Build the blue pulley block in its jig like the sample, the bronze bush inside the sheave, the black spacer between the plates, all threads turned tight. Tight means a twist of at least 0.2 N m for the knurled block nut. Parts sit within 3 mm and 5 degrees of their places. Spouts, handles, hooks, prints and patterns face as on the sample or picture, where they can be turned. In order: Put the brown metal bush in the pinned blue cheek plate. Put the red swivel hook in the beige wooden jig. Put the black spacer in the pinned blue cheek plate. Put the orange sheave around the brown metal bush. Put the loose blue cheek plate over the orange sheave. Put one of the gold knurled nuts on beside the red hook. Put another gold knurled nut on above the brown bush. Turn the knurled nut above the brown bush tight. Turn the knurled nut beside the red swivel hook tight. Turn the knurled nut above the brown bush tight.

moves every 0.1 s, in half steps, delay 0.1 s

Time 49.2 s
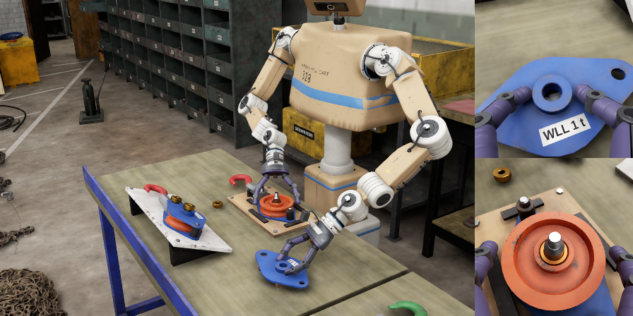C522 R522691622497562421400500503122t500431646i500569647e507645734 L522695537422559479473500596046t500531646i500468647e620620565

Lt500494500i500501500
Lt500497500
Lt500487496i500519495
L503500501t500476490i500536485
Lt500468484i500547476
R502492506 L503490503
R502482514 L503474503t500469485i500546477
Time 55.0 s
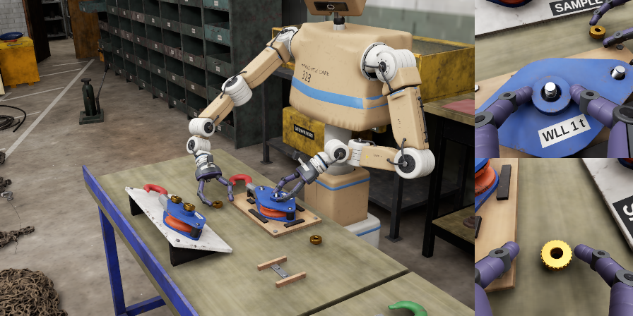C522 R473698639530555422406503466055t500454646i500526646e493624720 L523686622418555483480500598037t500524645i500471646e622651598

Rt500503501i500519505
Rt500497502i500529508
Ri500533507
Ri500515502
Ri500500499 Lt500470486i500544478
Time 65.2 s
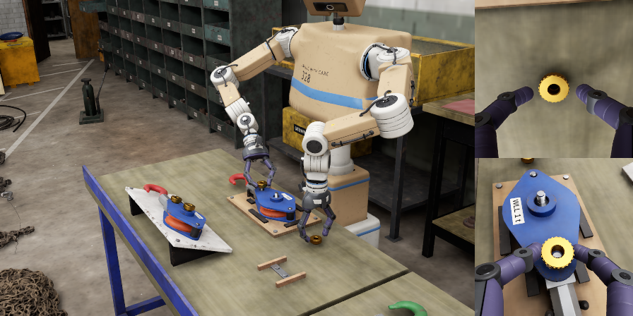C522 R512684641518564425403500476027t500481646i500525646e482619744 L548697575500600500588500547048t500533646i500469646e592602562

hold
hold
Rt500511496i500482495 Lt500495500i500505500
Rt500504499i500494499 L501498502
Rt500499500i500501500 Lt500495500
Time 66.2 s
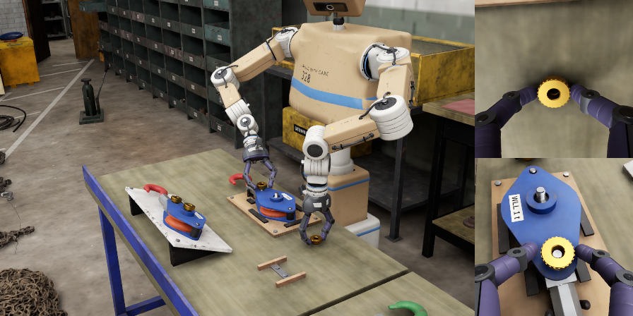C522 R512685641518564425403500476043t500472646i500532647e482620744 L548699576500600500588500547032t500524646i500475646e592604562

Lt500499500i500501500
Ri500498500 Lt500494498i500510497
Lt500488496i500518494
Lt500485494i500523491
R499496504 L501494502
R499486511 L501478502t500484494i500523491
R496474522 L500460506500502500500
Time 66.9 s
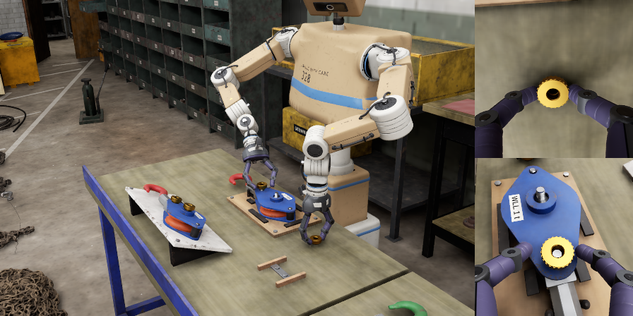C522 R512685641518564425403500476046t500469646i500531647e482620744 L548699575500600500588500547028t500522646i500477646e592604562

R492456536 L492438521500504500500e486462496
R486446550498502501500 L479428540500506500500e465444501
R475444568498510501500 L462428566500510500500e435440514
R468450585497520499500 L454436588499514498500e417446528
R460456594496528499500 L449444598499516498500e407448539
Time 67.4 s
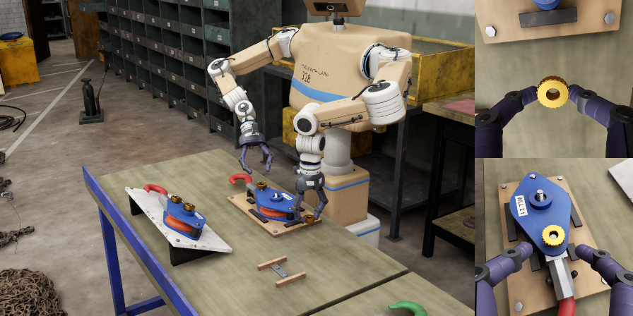C522 R508674653514564424402499481046t500469646i500531647e478614755 L542684585500600500591500542027t500522646i500477646e587593562

R457464597494532500500 L449454598502516499500e413458544
R454466600494534500500 L448466596502516499500e415472551
R456464595494534500500 L451478593500516500500e418476561
R458468593494532500500 L452490588500516500500e422480566
R460470586494530500500 L455498585501514502500e432490565
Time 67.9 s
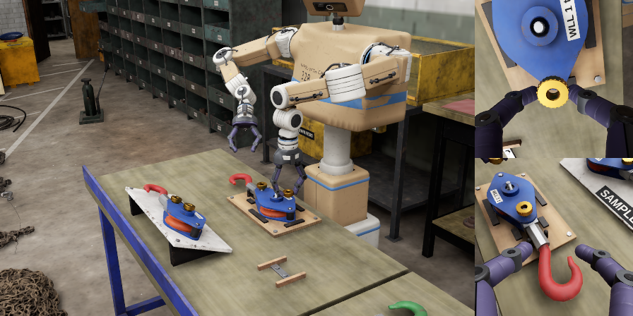C522 R496665678492560420400499509046t500469646i500531647e483608784 L529675609500600499596500529027t500522646i500477646e565584574

R471476563496524499500 L464500568503512501500e452504555
R485484538498514501500 L476502545502508499500
R493492517498508501500 L489500520
R499496503 L497498505501502502500
hold
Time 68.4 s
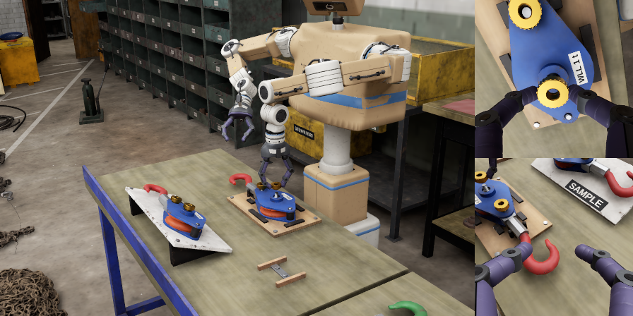C522 R490661690480557420403500524046t500469646i500531647e492603799 L522676622501600500598499522027t500522646i500477646e554583586

hold
hold
hold
R504498499 L506498498
R505498496 L505498496
hold
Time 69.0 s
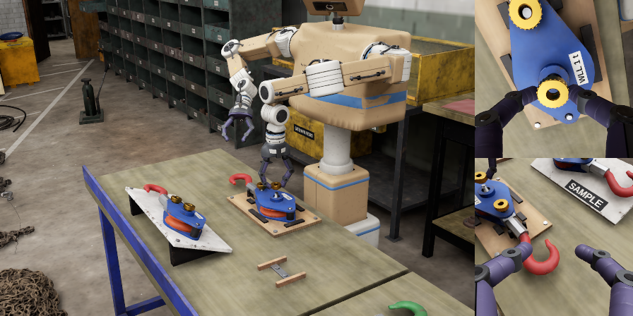C522 R490661690480557420403500524046t500469646i500531647e492603799 L522676622500600500598500521027t500522646i500477646e554583586

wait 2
L504498499
L504506499
L506514498
L504516501
L504514499
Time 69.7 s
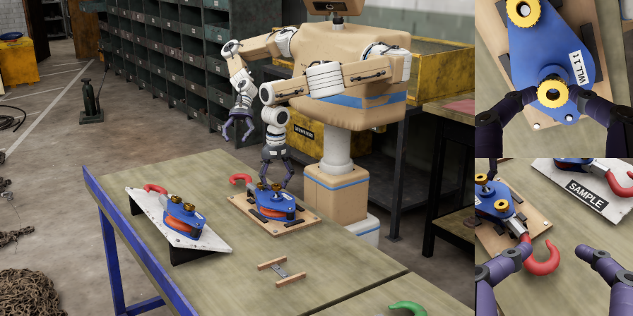C522 R490661690480557420403500524046t500469646i500531647e492603799 L522678621500600500598500521027t500522646i500477646e554584586

L502512499
L504510499
L504504501
L503500501
hold
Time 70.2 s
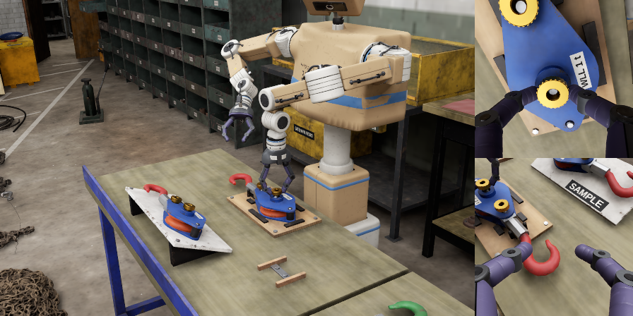C522 R490661690480557420403500524046t500469646i500531647e492603799 L522681621500600500598500521027t500521646i500477646e554587586

hold
L502498499
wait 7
Lt500485495i500522492
Lt500493498i500511497
Lt500501500i500500501
Lt500502500i500498500
Lt500504500i500496500
Lt500508500i500492500
L504498499t500508500i500492500
Lt500505500i500495500
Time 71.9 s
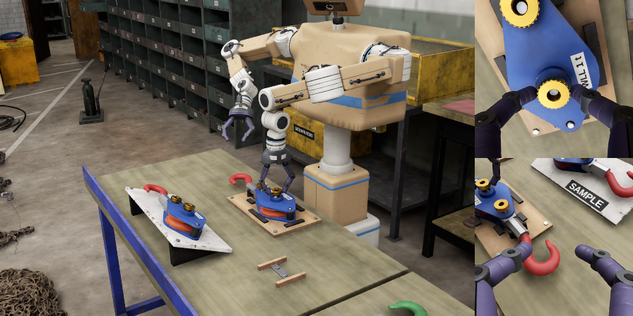C522 R490661690480557420403500524046t500469646i500531647e492603799 L522681621500600500598500521037t500527646i500473647e554587586

hold
L496496493
L484496482
L477498474
L475498468
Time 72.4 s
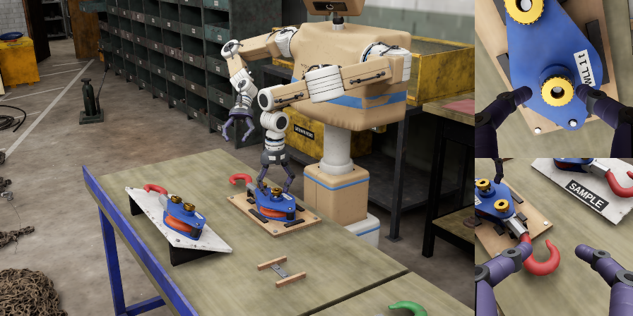C522 R490661690480557420403500524046t500469646i500531647e492603799 L521681620500600500598500521047t500532646i500469647e554587586

L471498473
L464498486t500494499
L463498507t500493499
L465498528t500492499
L479498546t500494499
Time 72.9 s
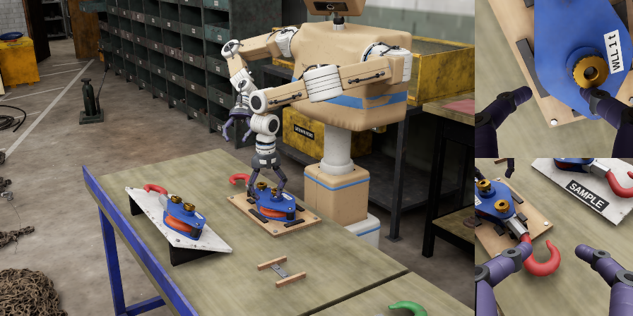C522 R490661689480557421403500524046t500469646i500531647e492603799 L513681614501600500598499521049t500534646i500469647e552587589

L498498555
L519498542t500504501
L534498529t500506502
L543500510t500508502
L548502492t500511503e514500477
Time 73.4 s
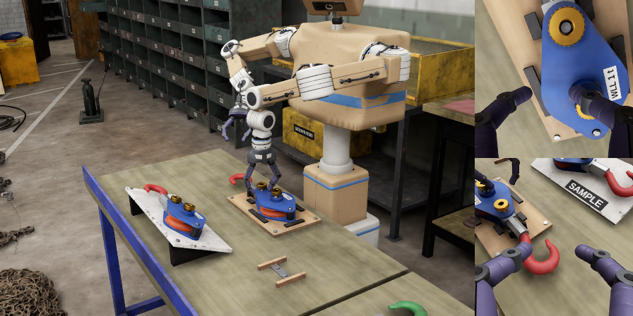C522 R490661690480557420403500524046t500469646i500531647e492604799 L512681624500600500598500521038t500523644i500468647e549588593

L541502470t500512502e515492474
L529502453t500509501e518496471
L507502454e517498480
L490502461t500499500
L476496476t500497500
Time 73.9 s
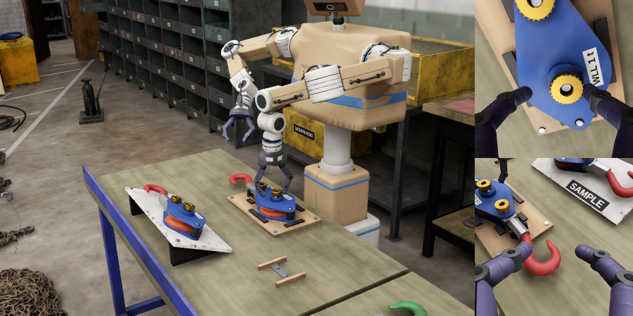C522 R490661689480557420403500524046t500469646i500531647e491604799 L519682618500600500598500522053t500538647i500468647e554587586

L467498489t500495500
L464496507t500493500
L467498527t500491499
L477498547t500490499
L494498563t500495499
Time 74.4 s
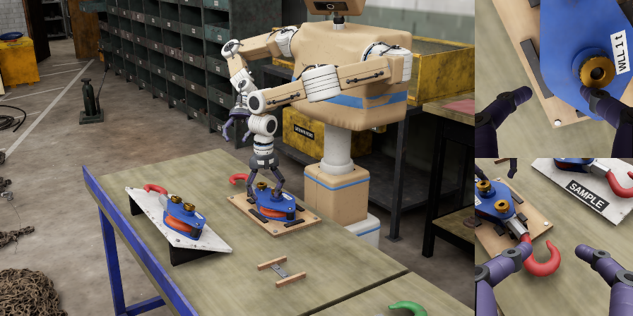C522 R490661689480557421403500524046t500469646i500531647e492603799 L512682614501600499598499520048t500533647i500468647e551587590

L517498549t500503500
L535498531t500506501
L543500510t500508501
L548502492t500510502
L541502470t500511502
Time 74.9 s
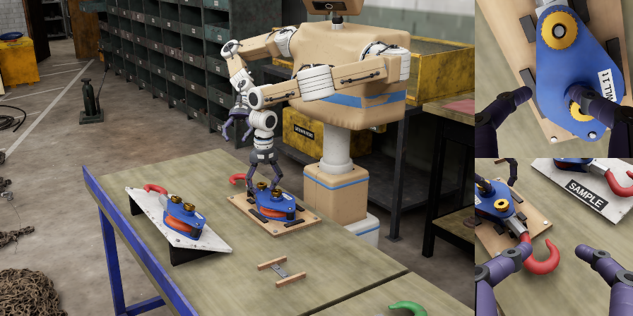C522 R490661690480557420403500524046t500469646i500531647e492603799 L513681625499600501598500521039t500524644i500468647e550588592

L530502455t500508501
L515502462
Lt500499500
L503498497t500497500
Lt500495500
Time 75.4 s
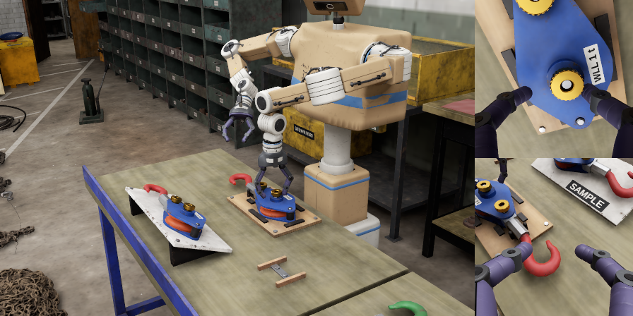C522 R490661689480557420403500524046t500469646i500531647e492603799 L519682618500600501598500522052t500537646i500468647e554588586

hold
L496496493t500495499
L486496481t500495499
L473498479t500494499e491492511
L463498488t500492499
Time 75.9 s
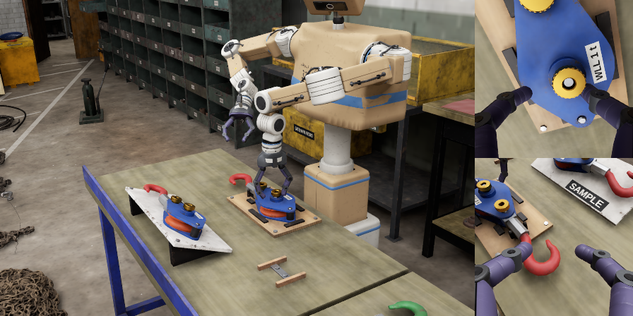C522 R490661690480557420403500524046t500469646i500531647e492603799 L518682617501600500598499521052t500537647i500468647e554588586

L461496508t500491499
L465496530t500490499
L477496547
L498496553t500501500
L517498541t500504501
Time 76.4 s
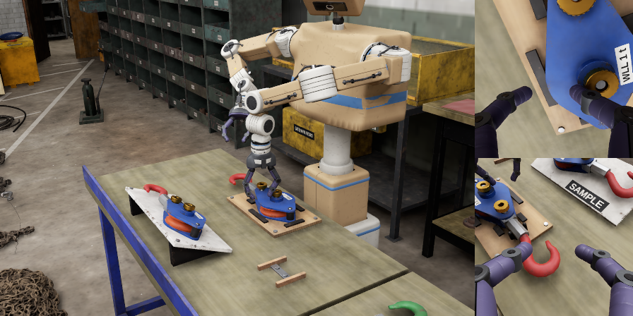C522 R490661689480557420403500524046t500469646i500531647e492603799 L510682618500600500598500521039t500524645i500468647e550587592

L534500527t500506501
L540500508t500507501
L546500492t500509501
L538500474t500509501
L528500456t500506501
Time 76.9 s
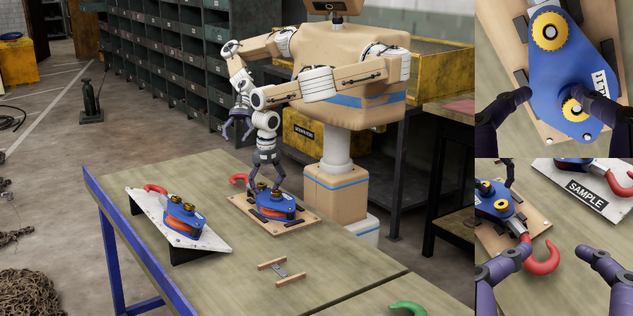C522 R490661690480557420403500524046t500469646i500531647e492604799 L515682625500600501598500521042t500527645i500468647e551589591

L508500451
L489500457
L475498472t500497500
L467498487t500494500
L464496507t500491499
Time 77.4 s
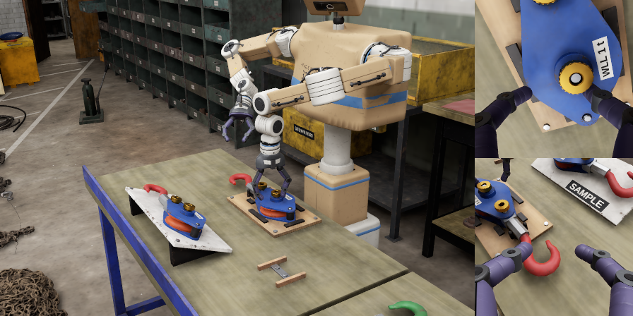C522 R490661689480557420403500524046t500469646i500531647e492603799 L517682616501600500598499521055t500540647i500468647e554588586

L463496522t500485499e474494537
L468496539t500480498
R499498503 L477496553t500474498
L490496568t500469497
L500494580t500466496
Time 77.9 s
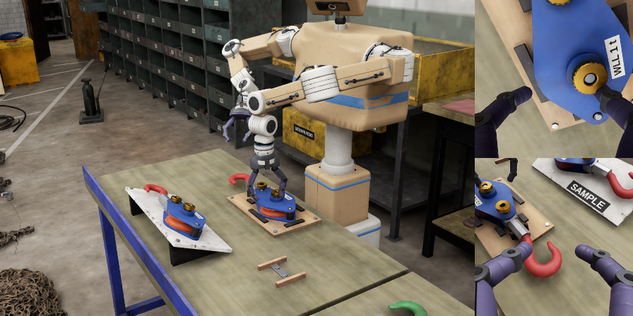C522 R491661688480557421403500524046t500469646i500531647e492603799 L514683616503600498598498518066t500551647i500468647e550588592

L516496543t500461494
L542500495t500476493
L552498471t500506501
L542496468t500516505
L532498467t500519505
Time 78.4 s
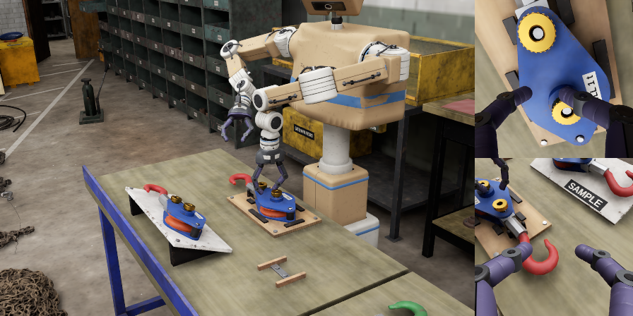C522 R489661690480557420403500524046t500469646i500531647e491603799 L518682626500600501598500521030t500515641i500468647e552589590

L512500484t500512503
Lt500504501
Lt500499500
hold
hold
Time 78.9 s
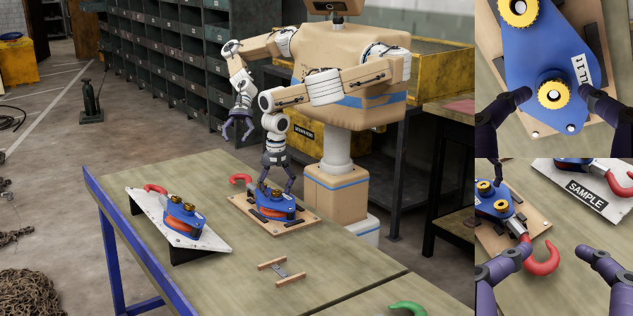C522 R490661690480557420403500524046t500469646i500531647e492603799 L522683622500600500598500521049t500534647i500468647e554589586

L482496474
L460496454
L453496462
L456496486
L460496514t500492499
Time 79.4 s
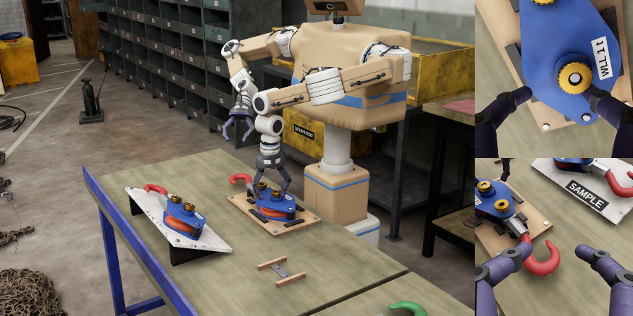C522 R490661690480557420403500524046t500469646i500531647e492603799 L517682615501600500598499521053t500538647i500468647e554588587

L465496536t500489498
L474496552t500484498e476496537
L485496567t500480498e482500529
L498496574t500477497
R499498511 L499496509498500501500t500483497i500493500 B500500500
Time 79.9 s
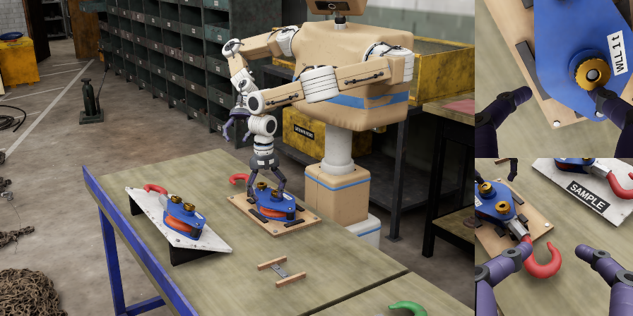C522 R491660688480557421403500524046t500469646i500531647e492603799 L514683615502600497598498518059t500544647i500468647e550587592

L491496505t500485497
L485496492496492501500t500479497
hold
L492496509t500484498i500499500
hold
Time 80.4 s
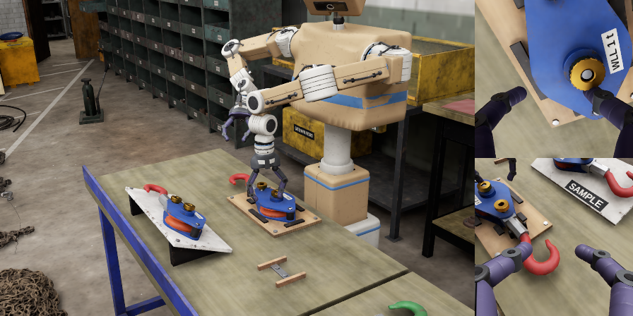C522 R490661690480557420403500524046t500469646i500531647e492603799 L514683615504600495599497515061t500540646i500462647e550588592

Lt500485498
hold
Li500504500
L501496510503498503500t500492500i500505500
L514494512504498505500t500494500i500505500
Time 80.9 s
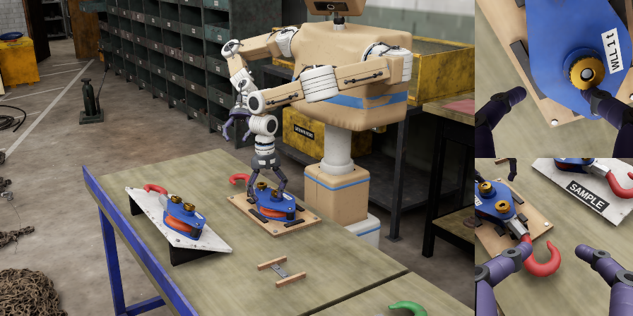C522 R490660689480557420403500524046t500469646i500531647e491603799 L515683615504600496599497516058t500537646i500462647e551588591

L522492523506496506500t500498500i500502500
R503498501 L528492535506496506500t500493499i500510499
L527494546508498504500t500489497i500518496
L522492550508498504500t500501500i500501500
L509494531t500499500i500494501
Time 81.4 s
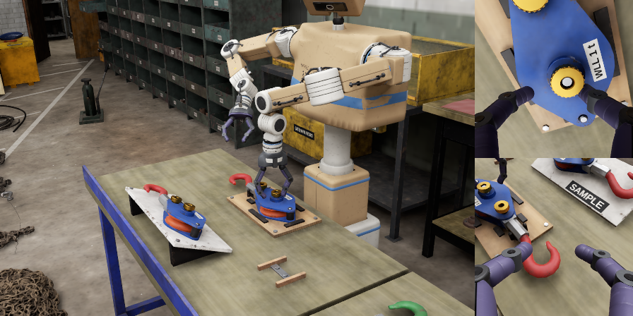C522 R490660689480557420403500524046t500469646i500531647e492603799 L520682619499600499599501517042t500533646i500474646e554588586

hold
Lt500501500
hold
L506498498
hold
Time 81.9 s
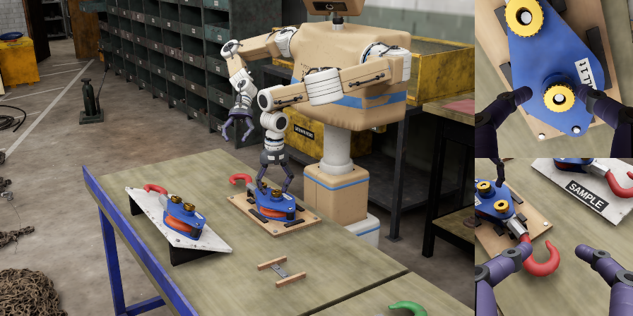C522 R490661689480557420403500524046t500469646i500531647e491603799 L520682623499600501598501518047t500532646i500469646e554589587

L504498501
L504498501
hold
hold
L508498493497500499500t500497500i500503500
L513498488t500495500i500505500
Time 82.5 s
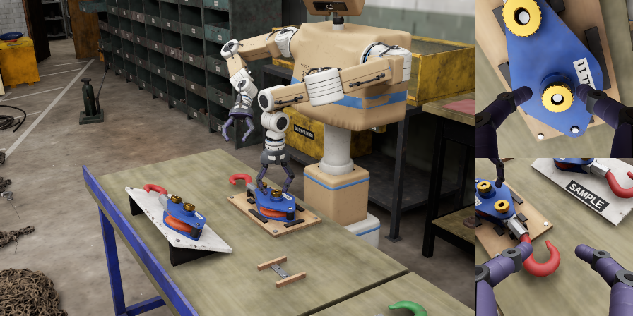C522 R490661689480557420403500524046t500469646i500531647e491603799 L521682623499600501598501518047t500532646i500469646e554589586

hold
L506498494499500498500t500495500i500505500
Lt500495500i500505500
L502498499500508500500t500495500i500505500
L503498501501540502500t500495500i500505500e497490503
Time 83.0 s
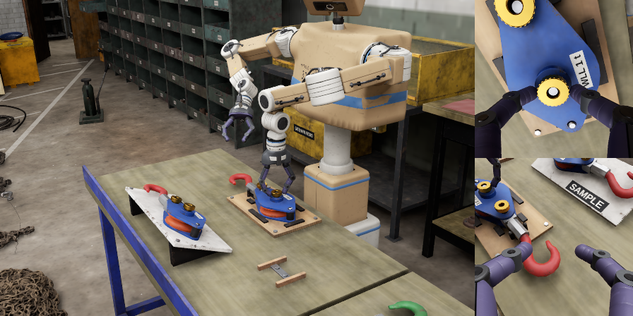C522 R490661689480557420403500524046t500469646i500531647e491603799 L522682621500600500598500518032t500524646i500475647e554589586

L503498501500576500500t500497499i500504499
L502498499500602500500t500490497i500515495
L502498499500612500500t500483494i500525490e492478507
L504498501500618500500t500481492i500528488
L504498501500610500500t500480492i500529488
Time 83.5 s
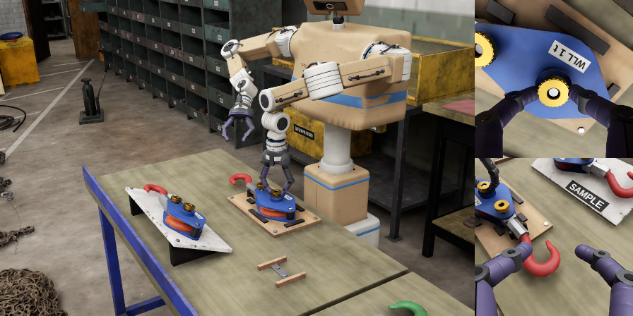C522 R490661689480557420403500524046t500469646i500531647e492603799 L522682621500600500584500445028t500522646i500478646e553585587

L504498499500574500500
hold
hold
L504496501500500500500
L504496501500508500500t500482493i500528489
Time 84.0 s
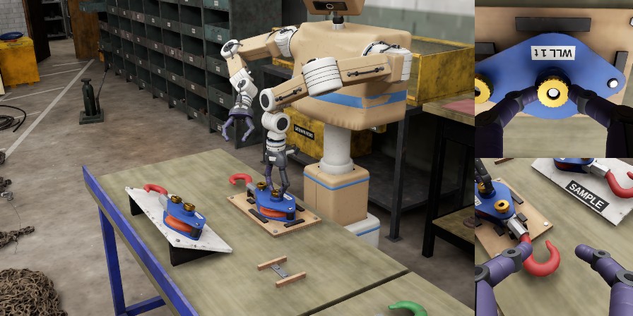C522 R490661689480557420403500524046t500469646i500531647e492603799 L522682621500600500553500415027t500522645i500478646e553582588

L503496501500546500500t500483494i500526490e495486506
L501496502500586500500t500484494i500525490
L501496502500610500500i500524491
L503496501500616500500t500484494i500522491e492476515
L503496501500618500500i500522492
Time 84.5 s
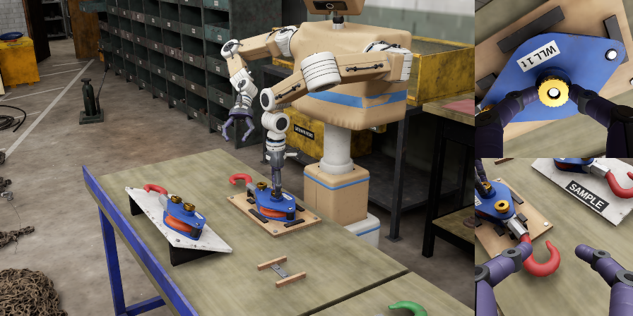C522 R490661689480557420403500524046t500469646i500531647e492603799 L522682621500600500507500400027t500522646i500478646e552579590

L503496501500618500500t500485495
L504498501500616500500i500521492e498492507
L506498498500616500500
L507498496500618500500e500502500
L508498491497618499500e499504498
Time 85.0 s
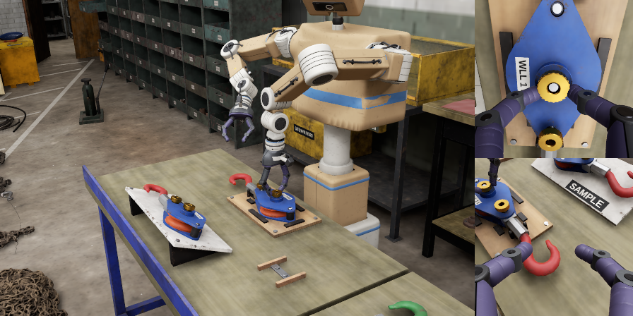C522 R490661690480557420403500524046t500469646i500531647e492604799 L521682623499600501413500451025t500521646i500479646e551575593

L510498484497618499500e501506496
L509498481496618501500e501502497
L504498478496618501500t500490496e500500500
L498498473496618501500e500500500
L491496471497616503500t500491497i500517494e501492502
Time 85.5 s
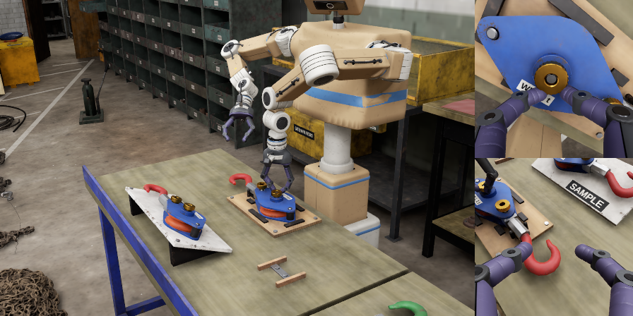C522 R491661690480557420403500524046t500469646i500531647e491603798 L524682625501600502414500551010t500513643i500486644e551576592

L484496469497616505500e501492502
L479496473495618506500t500492498e499496503
L472494477498616507500t500493498i500512495e499498503
L466492483498616507500t500492498i500510496e499496503
L462492487500616506500t500491497e497486509
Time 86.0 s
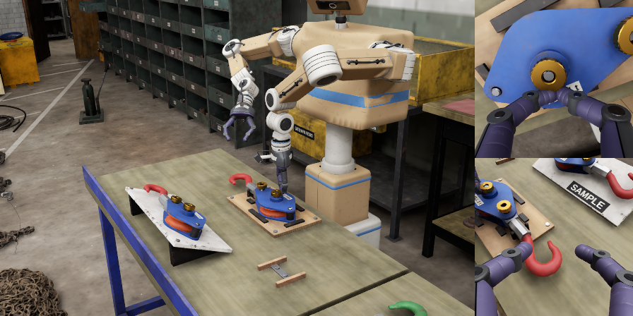C522 R491660689480557420403500524046t500469646i500531647e491603798 L527683623503600501498500600000t500509643i500498641e551576592

L460492493500618506500t500489496i500508496e493474519
L460492498502608508500
L459492504502570508500t500486495i500505497
Li500504498
Lt500483493
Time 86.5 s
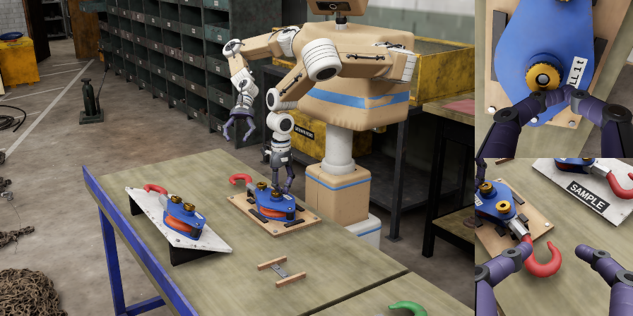C522 R491660689480557420403500524046t500469646i500531647e491603798 L527682620502600499572499570000t500514646i500505640e550572594

L497498503500500500500t500482493i500503498
hold
Lt500484493i500504497
hold
Lt500486493i500504497
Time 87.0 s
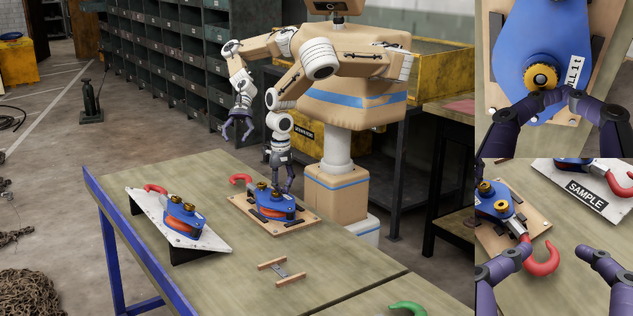C522 R490661689480557420403500524046t500469646i500531647e491603799 L527682620504600499573498568000t500512646i500503640e551571594

L504498499500500500500t500488494i500502498
Lt500495498i500493503
Lt500499500i500490504
Li500490504
Lt500499499
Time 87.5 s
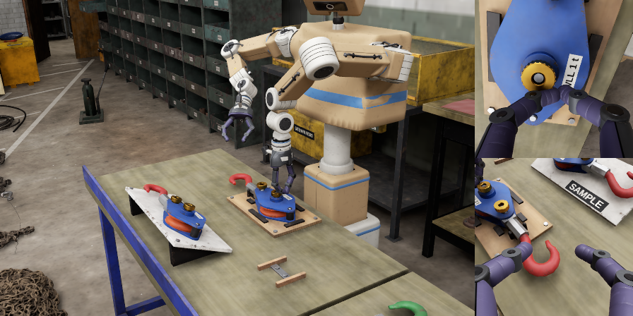C522 R490661689480557420403500524046t500469646i500531647e491603799 L528682620504600499573497568000t500512646i500500641e551571594

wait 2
L502498499500500500500
Li500492504
hold
Lt500498500
hold
Lt500503501i500489504
Lt500513501i500479505
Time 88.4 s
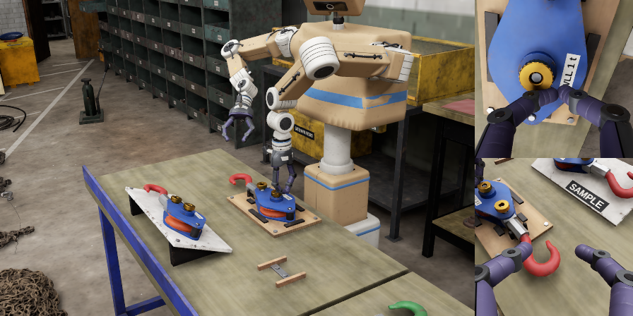C522 R490661689480557420403500524046t500469646i500531647e491603799 L528682621504600499574497567000t500511645i500497642e551571594

Lt500519501i500472505
Lt500516500i500471505
Li500469505
Li500466506
Lt500500499i500463506
